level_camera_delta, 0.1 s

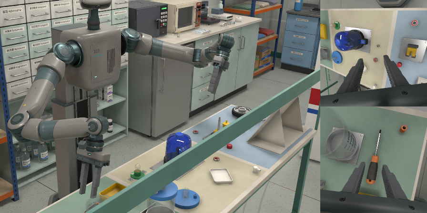R -244 914 1338, -12 95 -30, -84 7 54, 44. L 284 722 1980, -25 89 -39, 35 46 82, 52. Base. Camera 1020, 1 38 92, 100 -3 0

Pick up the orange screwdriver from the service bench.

R498514498500505502500 L500500500500500500500
